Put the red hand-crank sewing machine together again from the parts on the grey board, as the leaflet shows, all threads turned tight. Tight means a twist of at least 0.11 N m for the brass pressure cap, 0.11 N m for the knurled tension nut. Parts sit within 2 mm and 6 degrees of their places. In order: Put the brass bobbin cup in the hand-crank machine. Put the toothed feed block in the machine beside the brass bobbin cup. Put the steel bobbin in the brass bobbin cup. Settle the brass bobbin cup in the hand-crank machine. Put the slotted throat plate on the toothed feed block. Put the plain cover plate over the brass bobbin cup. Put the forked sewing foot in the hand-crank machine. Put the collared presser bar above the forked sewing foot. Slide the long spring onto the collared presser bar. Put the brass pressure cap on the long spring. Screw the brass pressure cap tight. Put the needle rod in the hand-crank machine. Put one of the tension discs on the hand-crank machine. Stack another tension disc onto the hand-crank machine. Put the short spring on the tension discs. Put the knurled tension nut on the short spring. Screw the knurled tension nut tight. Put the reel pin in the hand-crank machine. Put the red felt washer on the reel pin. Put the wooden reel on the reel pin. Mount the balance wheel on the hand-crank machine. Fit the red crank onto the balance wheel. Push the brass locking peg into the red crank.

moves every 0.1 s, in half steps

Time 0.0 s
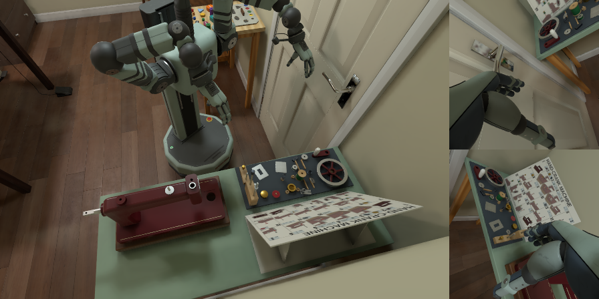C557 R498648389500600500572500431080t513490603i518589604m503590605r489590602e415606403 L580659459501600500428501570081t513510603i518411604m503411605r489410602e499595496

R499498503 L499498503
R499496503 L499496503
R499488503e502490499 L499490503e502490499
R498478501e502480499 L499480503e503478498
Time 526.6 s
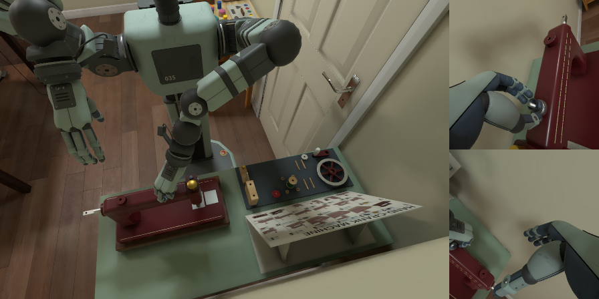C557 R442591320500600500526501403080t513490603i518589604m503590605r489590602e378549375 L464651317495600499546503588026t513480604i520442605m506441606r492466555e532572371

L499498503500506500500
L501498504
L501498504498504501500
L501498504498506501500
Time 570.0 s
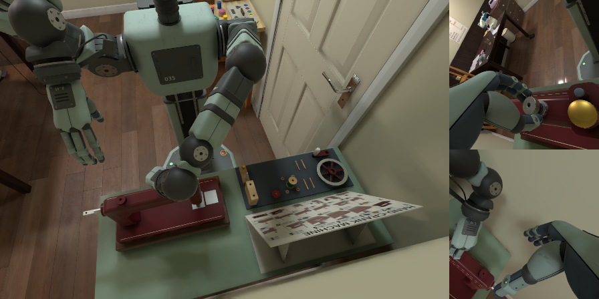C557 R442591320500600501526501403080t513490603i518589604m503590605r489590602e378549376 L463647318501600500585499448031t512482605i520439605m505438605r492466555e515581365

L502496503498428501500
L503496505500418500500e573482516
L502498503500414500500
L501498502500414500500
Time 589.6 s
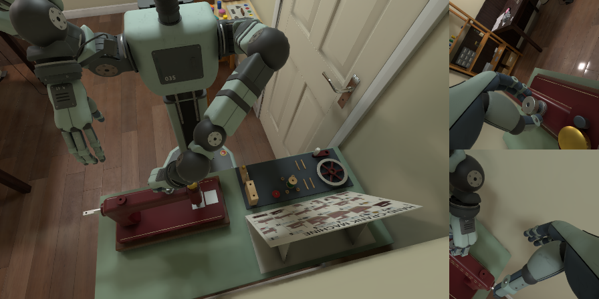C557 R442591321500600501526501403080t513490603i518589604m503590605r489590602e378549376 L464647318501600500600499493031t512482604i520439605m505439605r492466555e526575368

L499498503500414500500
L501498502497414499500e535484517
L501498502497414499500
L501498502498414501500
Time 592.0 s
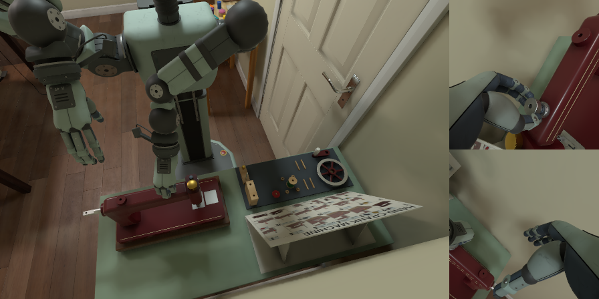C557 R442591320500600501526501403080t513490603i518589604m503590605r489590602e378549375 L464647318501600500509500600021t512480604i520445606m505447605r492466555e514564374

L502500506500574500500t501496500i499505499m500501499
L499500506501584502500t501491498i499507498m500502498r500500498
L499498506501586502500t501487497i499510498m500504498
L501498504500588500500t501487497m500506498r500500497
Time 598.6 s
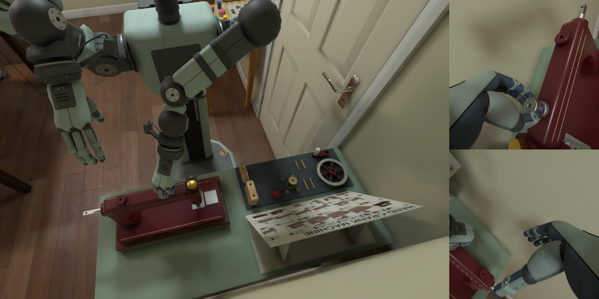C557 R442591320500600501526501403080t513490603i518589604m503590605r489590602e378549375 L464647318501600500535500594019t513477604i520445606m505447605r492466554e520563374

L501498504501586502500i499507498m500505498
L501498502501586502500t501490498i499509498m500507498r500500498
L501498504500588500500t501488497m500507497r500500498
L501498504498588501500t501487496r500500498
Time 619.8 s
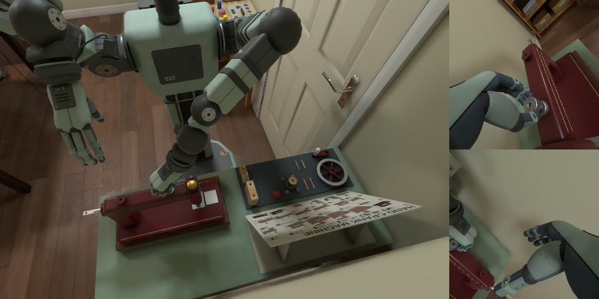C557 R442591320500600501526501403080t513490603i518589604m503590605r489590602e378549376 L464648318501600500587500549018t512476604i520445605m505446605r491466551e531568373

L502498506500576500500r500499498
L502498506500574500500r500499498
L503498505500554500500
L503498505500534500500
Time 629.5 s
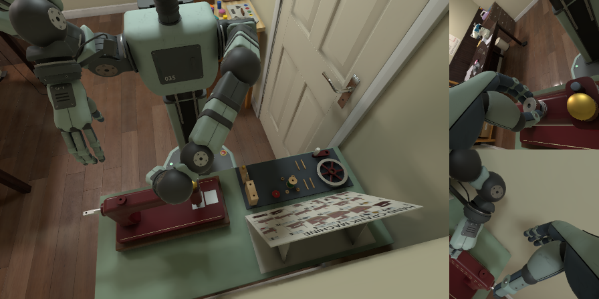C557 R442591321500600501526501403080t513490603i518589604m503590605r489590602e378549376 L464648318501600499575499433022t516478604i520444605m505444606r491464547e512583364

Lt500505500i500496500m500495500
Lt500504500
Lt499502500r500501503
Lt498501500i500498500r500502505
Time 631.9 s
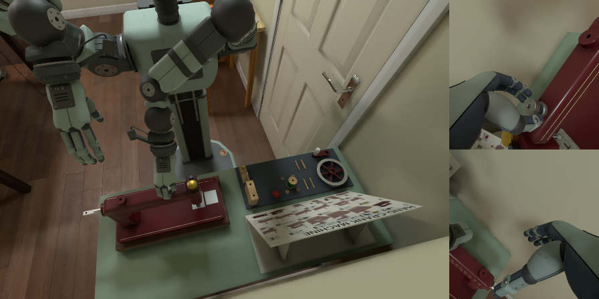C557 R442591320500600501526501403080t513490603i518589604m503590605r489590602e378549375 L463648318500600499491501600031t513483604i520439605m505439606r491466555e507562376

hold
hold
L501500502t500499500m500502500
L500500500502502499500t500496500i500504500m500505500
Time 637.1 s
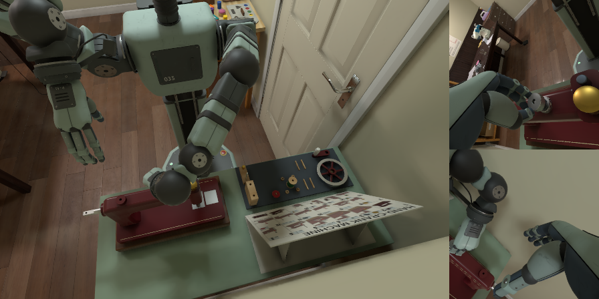C557 R442591321500600500526500403080t513490603i518589604m503590605r489590602e379549376 L462647317498600497574499433003t508468602i520446606m505458602r491464547e512584364

Lt506485495i499515495m500503499
hold
L503498505500500500500
hold
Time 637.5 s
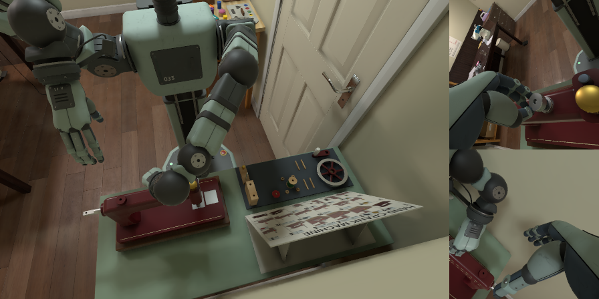C557 R442591320500600501526501403080t513490603i518589604m503590605r489590602e379549376 L461647317498600496574499432000t508466602i521448606m505458603r491464547e511584364

Lt506486495i497514496m499505498
Lt506487494m499504498
hold
Lt506489495i498512496m500503499
Lt505499499i499505498m500494501r500501503
Lt505512502i500495499m501484503r500502506
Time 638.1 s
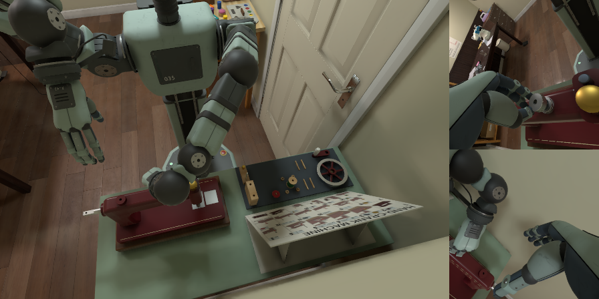C557 R442591320500600501526501403080t513490603i518589604m503590605r489590602e379549376 L461647317498600496573499432001t508466602i520448606m504457603r491464548e511584364

Lt505517502i500491499m501483502r500501505
Lt505518502i500491499m501486501r500500505
Lt505514501m500493500r500501504
Lt501505500i500498500
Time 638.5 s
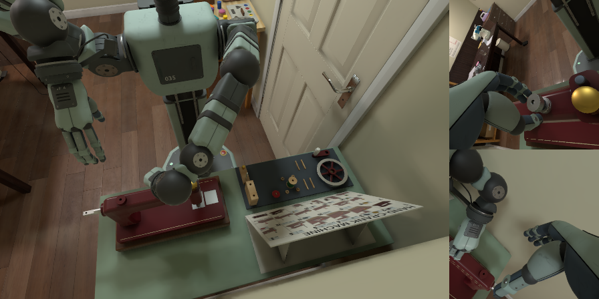C557 R442591321500600500526501403080t513490603i518589604m503590605r489590602e379549375 L462647317498600497574499432032t513484604i520439605m505439605r491466554e511584364

Lt500499500
hold
hold
hold
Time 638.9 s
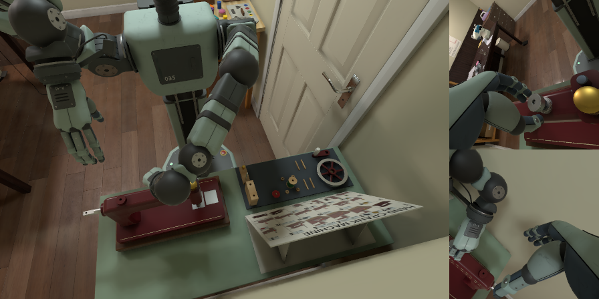C557 R442591320500600501526501403080t513490603i518589604m503590605r489590602e378549376 L462647317498600497574499433032t513483604i520439605m505438605r491467556e511584364

hold
L508500509
L513502520502500496500
L516500523506490494500
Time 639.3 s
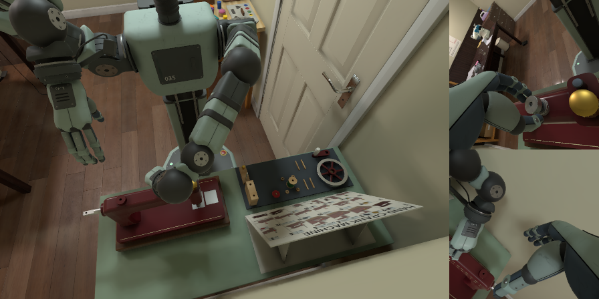C557 R442591320500600501526501403080t513490603i518589604m503590605r489590602e378549376 L463648318500600497574499433032t513483604i520439605m505438605r491467556e512582364

L510500515507468496500
L504498507503448498500
L502498503500430500500
L502498503498420501500
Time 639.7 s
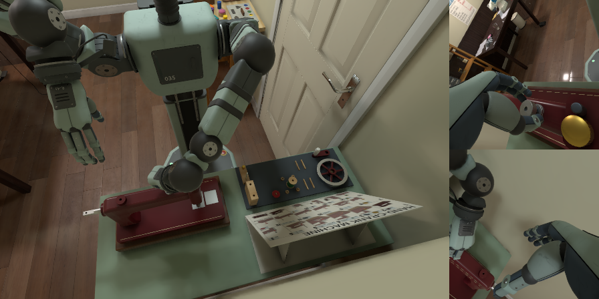C557 R442591320500600501526501403080t513490603i518589604m503590605r489590602e378549376 L464648320502600501594499465032t513483604i520439605m505438605r491467556e520575367

L502498506497418499500
L501496504499418498500
L501498502499416498500m500501500e532474522
L501498502497416499500
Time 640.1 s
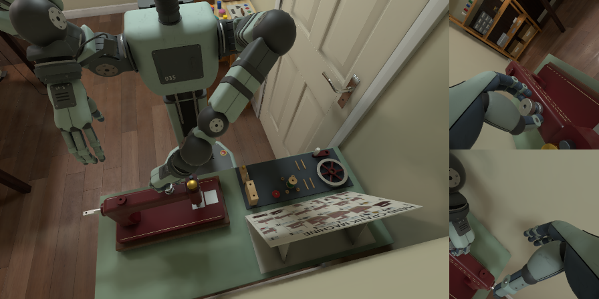C557 R442591321500600500526500403080t513490603i518589604m503590605r489590602e378549376 L464648320502600501596498528032t513483604i520439605m505438605r491467556e529567373

L503498501497416499500
L503498501497422499500
L503500501497436499500m500504499
L502498503500456500500
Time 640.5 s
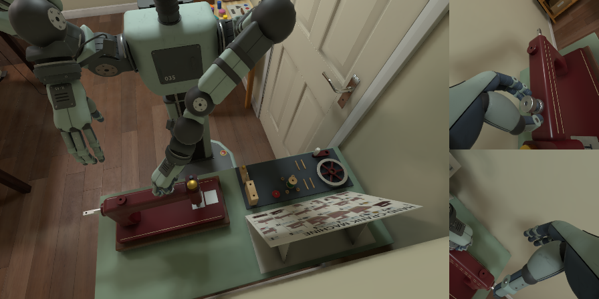C557 R442591321500600501526501403080t513490603i518589604m503590605r489590602e378549375 L464648320502600500566499576033t513483604i520439605m505437606r491467556e527562376

L502498503500480500500m500504499
hold
hold
Li500502500m500502499
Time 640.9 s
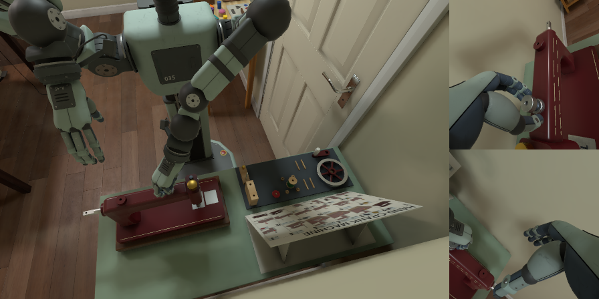C557 R442591320500600501526501403080t513490603i518589604m503590605r489590602e378549375 L464648320502600500558499581032t513483604i520438605m505437606r491467556e525561377

Lt499496500i500501500m500501499
L502498503500500500500m500501500
Lm500501500
Lt500497500m500501500
Lt500497501
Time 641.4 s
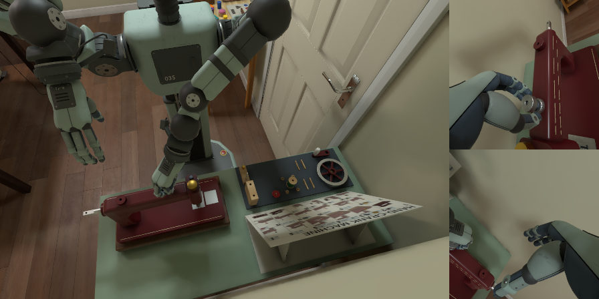C557 R442591321500600501526501403080t513490603i518589604m503590605r489590602e378549375 L464648320502600500558499581029t512479604i520438605m506436606r491467556e525561377

hold
Lt500497500
Lt500495500
Lt500495500
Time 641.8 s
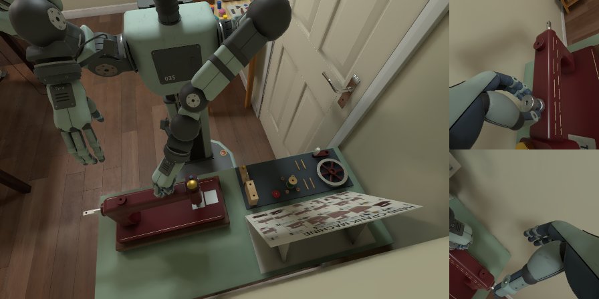C557 R442591320500600501526501403080t513490603i518589604m503590605r489590602e378549375 L464648320502600500558499581025t513475605i520438605m506436606r491467556e525561377

Lt500496500
Lt500495500
Lt500495500
Lt500495500
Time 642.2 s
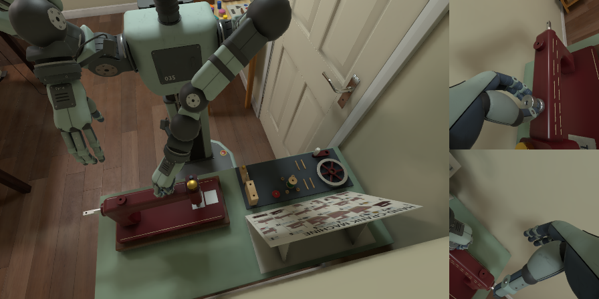C557 R442591320500600501526501403080t513490603i518589604m503590605r489590602e378549375 L464648320502600501558499581020t513470605i520438605m506436606r491467556e525561377

Lt500497499i500502500m500503500
Lt501490496i499506499m500507498r500499498
Lt502484493i499510498m499510497r500500497
Lt502482491i498511497m499511496
Lt502482492r500500498
Lm500511497r500500498
Li499510498r500500498
Lr500500498
hold
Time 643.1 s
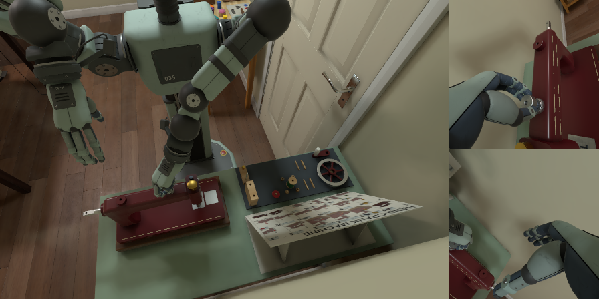C557 R442591320500600501526501403080t513490603i518589604m503590605r489590602e378549375 L464648320502600501559499581017t513468604i520440605m505438605r491466551e525561377

Lr500500498
L502498503500504500500
L502498503500508500500r500499498
L504498502500512500500
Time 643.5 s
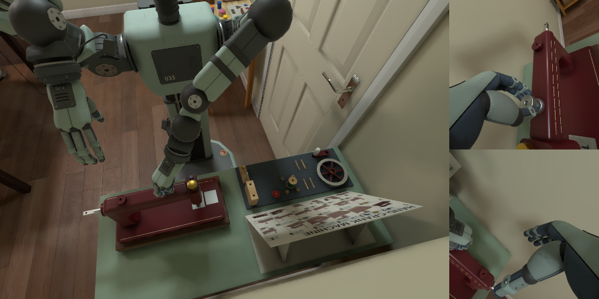C557 R442591320500600501526501403080t513490603i518589604m503590605r489590602e378549375 L464648320502600500562499578017t513468604i520440605m505438605r491466549e526561377

L504498502500516500500
L502498503500516500500t500482493r500499499
L502498503500516500500
L502498503500518500500
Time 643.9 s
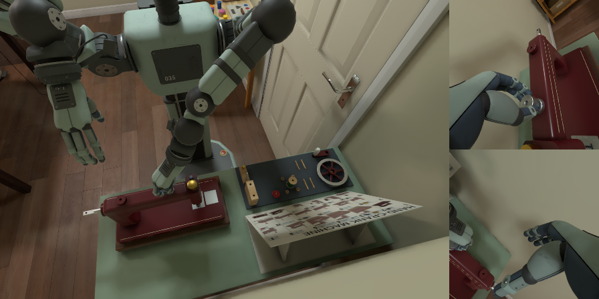C557 R442591320500600501526501403080t513490603i518589604m503590605r489590602e378549375 L464648320502600500571498570016t515468604i520440605m505439605r491465548e527562376

L502498503500518500500
L502498503500516500500
L502498503500516500500
L502498503500518500500t496482492m500508497r500499499
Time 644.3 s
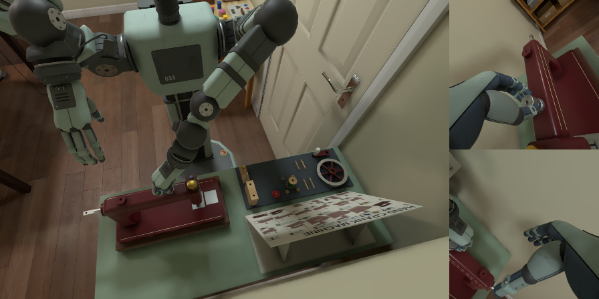C557 R442591320500600501526501403080t513490603i518589604m503590605r489590602e378549375 L465648319502600500580498561016t516468604i520440605m505439605r491465548e529563376

L502498503500518500500
L502498503500514500500
L502498503500508500500
L502498503500498500500t494483493
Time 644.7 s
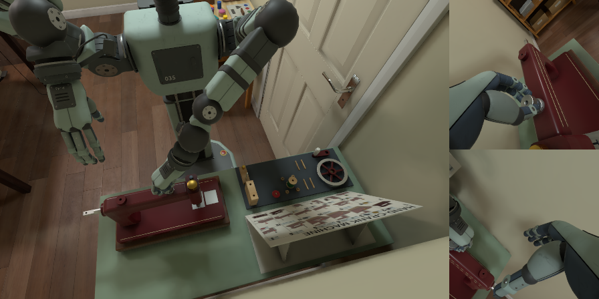C557 R442591320500600500526501403080t513490603i518589604m503590605r489590602e378549376 L465648319502600500584498554016t517468604i520439605m504439605r491464547e529564375

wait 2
Lt493483493m502508498
hold
Lt495488495i499508498m501506498
Lt498496499i500502500m500502500
Lt500501500i500499500m499500500
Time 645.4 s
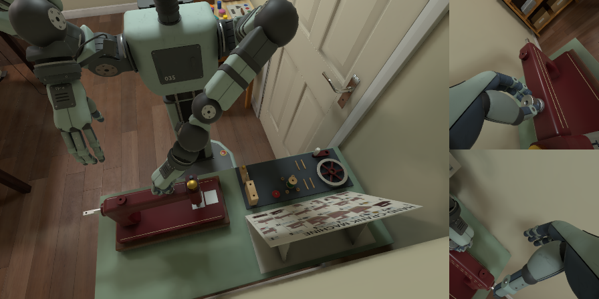C557 R442591320500600501526501403080t513490603i518589604m503590605r489590602e378549375 L465648319502600500583498556017t516469604i520439606m504438605r491464547e529564375

Lm499499500
Lt499501500i500499500
Lt499501500m500499500
Lt499503500i500497500m500497500
Lt498510500i500494500m501493500r500501503
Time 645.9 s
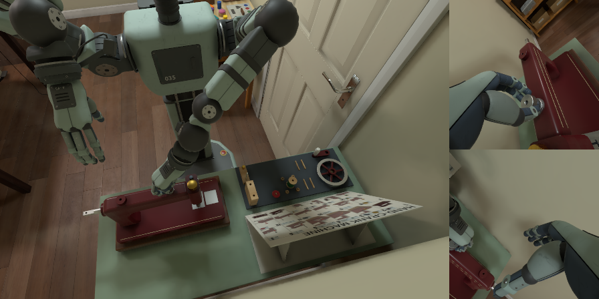C557 R442591321500600501526501403080t513490603i518589604m503590605r489590602e378549375 L465648320502600500583498555023t516471605i520436606m504436605r491464547e529564375

Lt497513500r500501504
Li500498500m501497500r500501504
Li500501500m501501500r500501505
Lt499503500i500503500m501503500
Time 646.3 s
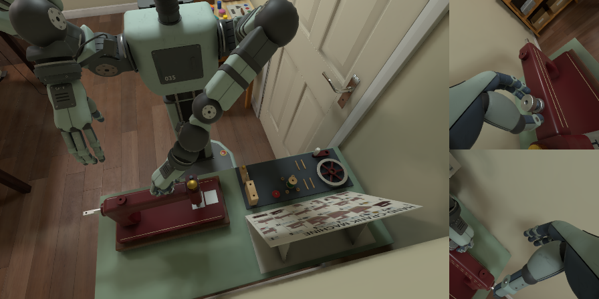C557 R442591321500600501526501403080t513490603i518589604m503590605r489590602e378549375 L465648320502600500583498555038t514483605i520433606m505432605r491465552e529564375

L499496503t499501500i500503500r500501504
L499488503i500503500m500503500
L502478503i500503500m500503500
L502470503m500503500
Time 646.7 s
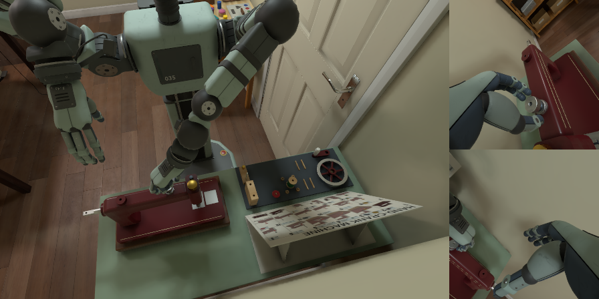C557 R442591320500600501526501403080t513490603i518589604m503590605r489590602e378549375 L465645320502600500583498555035t513484605i520436606m505435605r491466555e529563376

L502472503m500503500
L502482503
Lm500501500
L501498502
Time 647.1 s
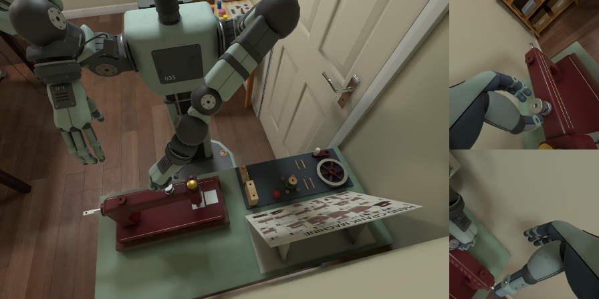C557 R442591321500600500526500403080t513490603i518589604m503590605r489590602e378549375 L465642320502600500583498555034t513484605i520437606m505438605r491466555e529561378

hold
hold
Ri499500500m500493500r500498500
Ri497500500m500474495r500479500
Ri496500500m501455478r501453487
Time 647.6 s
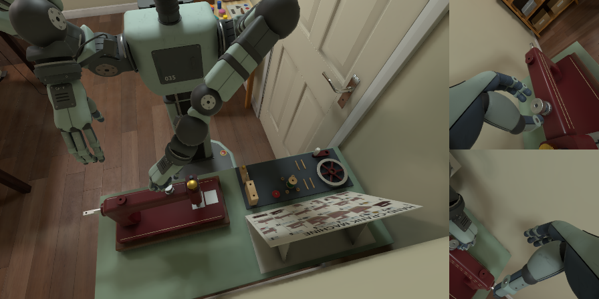C557 R442591321500600501526501403080t513490603i517589604m503581605r489585603e378549375 L465642320502600500583498555034t513484605i520437606m505438605r491466555e529561378

Ri496500500m502456461r502449465
Rm501473463r502466454
Rr501489468
Rr501498485
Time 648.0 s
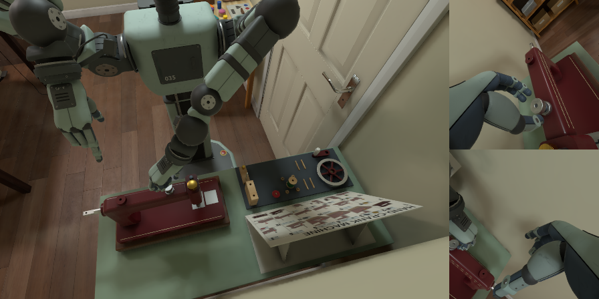C557 R442591320500600500526501403060t513489603i513588604m505537565r491534560e378549375 L465642320502600500583498555034t513484605i520437606m505438605r491466555e529561378

Rr500500495
R505502504t500502501i500498501m500500499 L505498504
R516516509500498500500t500505501i500494501 L523490509500496500500
R531532513502496499500t500508501i500491501 L544482516498490501500
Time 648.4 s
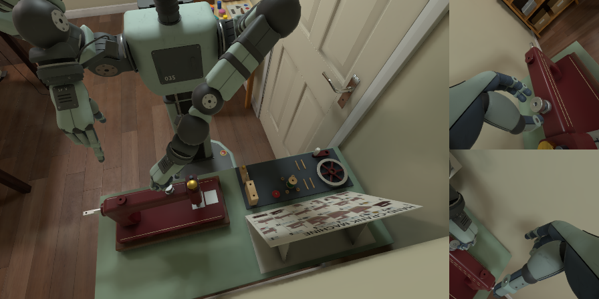C557 R443593321500600501526501404057t513491604i513585605m505537563r491534556e379549375 L466641320502600500583498556034t513484605i520437606m505438605r491466555e531560379

R547546519501494497500t500511501i500490500 L565478522498486501500
R556554523501492497500t500510501i500490500 L579476524500482500500
R560564525502488496500i500490500 L588476528500474500500
R563570526502486496500t500505499i500489500 L594480533500470500500
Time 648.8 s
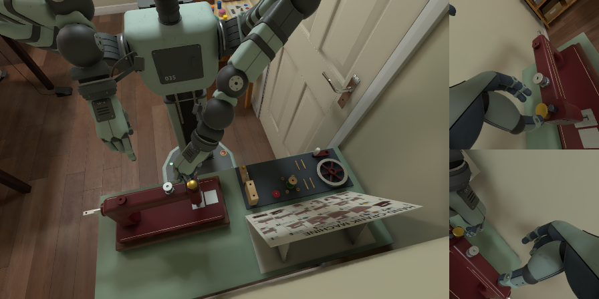C557 R454605325502600502533501405039t513503605i513572605m505537563r491534555e383550370 L483636325502600500573499568034t513484605i520437606m505438605r491466555e542555389

R564572524504484495500t500507499i500489500 L596488537500468500500e564492560
R565574526503484493500t500508500i500489500 L596498537500464500500e562498557
R564572524503484493500t500509500i500495500 L592510537500464500500
R564572524503482493500t500509500i500495500 L587518536500464500500
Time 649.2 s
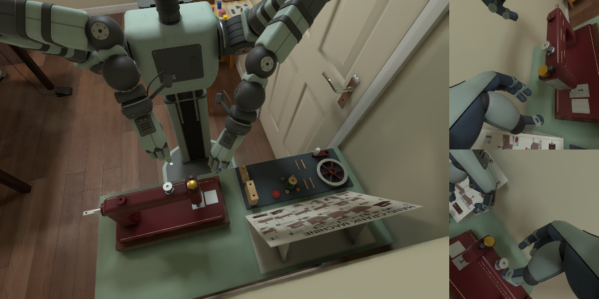C557 R469621331505600505544502410025t513511605i513560606m505537562r491534555e391553361 L504636333501600500553500585034t513484605i520437606m505438605r491466555e556554402

R564574524504482492500t500510500i500496500e549532451 L582524537500464500500
R563574523504482492500t500504500i500498500e551538450 L578528537499464498500
R562574524503480493500t500510498i501487497m500500499r500500499e555540453 L577530536499464498500
R562572524503482493500t500502500i500499500m501500500r500499500e556544458 L575530534500464500500
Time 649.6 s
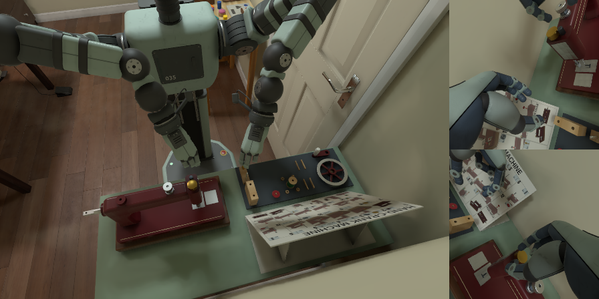C557 R483638336509599509556502417014t513519605i513556605m505537562r491534555e403560351 L522642340501600499527500596034t513484605i520437606m505438605r491466555e565557412

R563574526504482492500t500503499i500498499 L575530537500464500500
R562572524504482492500t501512497i501492497m500500499r500500499 L578526537500464500500
R562572524503482493500t499501500i499503500m499500500r500501500 L580526538500464500500
R562572524503482493500i499504501 L582528539499464498500
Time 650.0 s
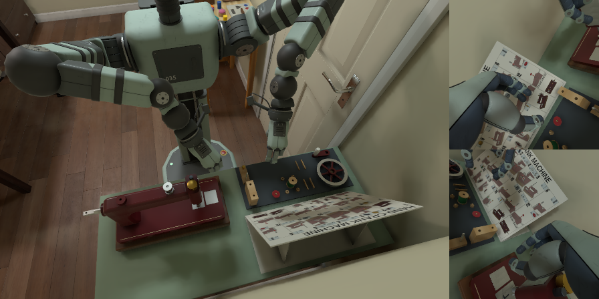C557 R498655341513598514567502426002t513528603i514549603m505537562r491534555e416571343 L540649348500600499499501600034t513484605i520437606m505438605r491466555e573562422

R562572524503484493500m500500501r500500501 L583530541499464498500
R559570523503486493500t500497501 L583528541500466500500
R548556518502488496500 L568524534502474499500e529542543
R537546516501490497500 L554520527502480499500e523538535
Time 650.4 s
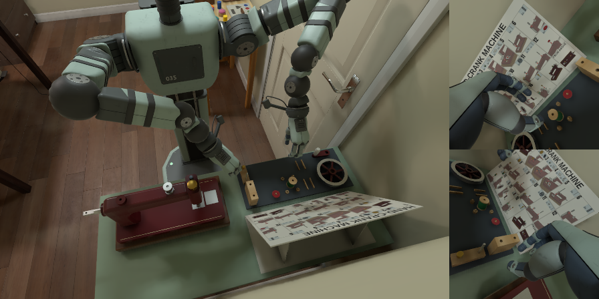C557 R512670346514597518575501434011t512523605i513555605m505537563r491534556e428583339 L558655357500600499475501597034t513484605i520437606m505438605r491466555e580571434

R532542515501492497500 L547518524499484498500e532570541
R529538512502494496500 L542516523499486498500e546632551
R529534512502496496500 L542514523499488498500e536660543
R528532513501496497500 L542514523501488497500
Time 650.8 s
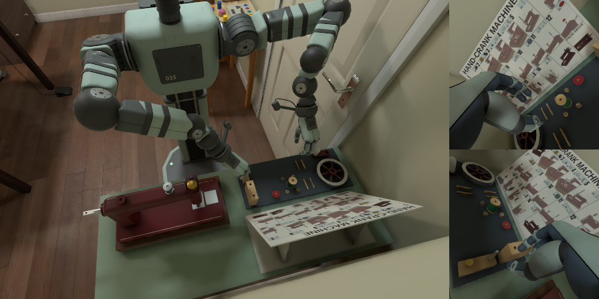C557 R519679349515597520578500438011t513522605i513556605m505537563r491534556e435592339 L568660361500600499465501594034t513484605i520437606m505438605r491466555e588597444

R524530511499496498500 L538514521502490499500
R520526508502496499500 L530514521502492499500e496588522
R512518507 L520508516e494546516
R503504505499500498500
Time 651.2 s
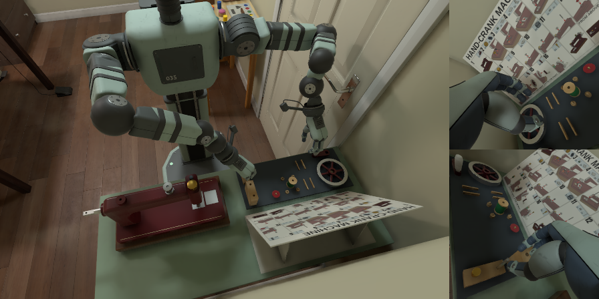C557 R524684351515597521580500440011t513522605i513556605m505537563r491534556e440597340 L575663365500600499459501591034t513484605i520437606m505438605r491466555e587617448

hold
L497498502
hold
hold
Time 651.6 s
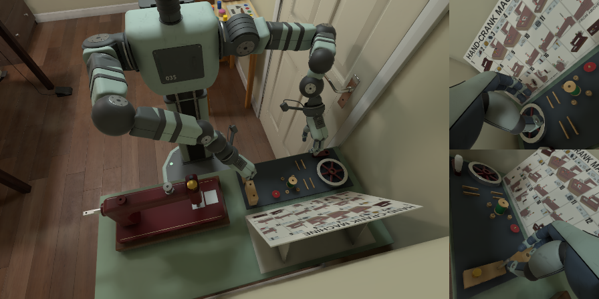C557 R524684351516597520580499440011t513522605i513556605m505537563r491534556e440597340 L575663365500600500459500591034t513484605i520437606m505438605r491466555e587617449

L498498501
hold
R497498502
hold
R496498501
hold
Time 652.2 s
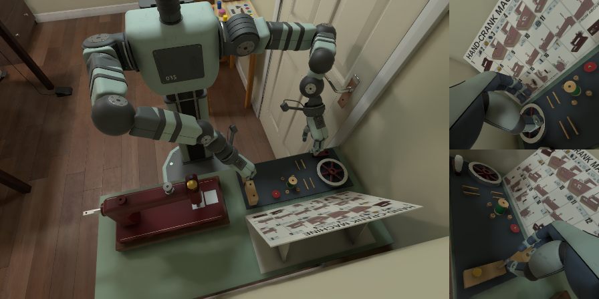C557 R524684351516597520580499440011t513522605i513556605m505537563r491534556e440597340 L575663365500600500459501591034t513484605i520437606m505438605r491466555e587617448

hold
R499508506503498501500
R500520507506496501500e501524497
R499524506
